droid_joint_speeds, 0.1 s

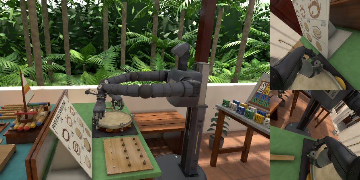R joints 88 5 -94 45 124 -104 -117, 546 -28 71, 0 0 -100, -94 33 0, 34, tips 14 23 124, 24 71 126, 6 72 125, -10 40 66, -22 39 60. L joints 90 11 -96 47 60 -100 113, 696 200 71, 0 0 -100, -21 -98 0, 34, tips 15 -22 125, 24 -71 125, 6 -71 126, -10 -40 66, -22 -39 60. Torso joints 603. Base. Camera 652 1300 581, -17 -95 -26, -99 17 4

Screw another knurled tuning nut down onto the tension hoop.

[0.00, 0.00, 0.00, 0.00, 0.00, 0.00, 0.00, 0.65, 0.000, 0.000, 0.000, 0.000, 0.000, 0.000, 0.000, 0.000, 0.000, 0.000, 0.000, 0.000, 0.000, 0.000, 0.000, 0.00, 0.00, 0.00, 0.00, 0.00, 0.00, 0.00, 0.65, 0.000, 0.000, 0.000, 0.000, 0.000, 0.000, 0.000, 0.000, 0.000, 0.000, 0.000, 0.000, 0.000, 0.000, 0.000, 0.000, 0.000, 0.000, 0.00]
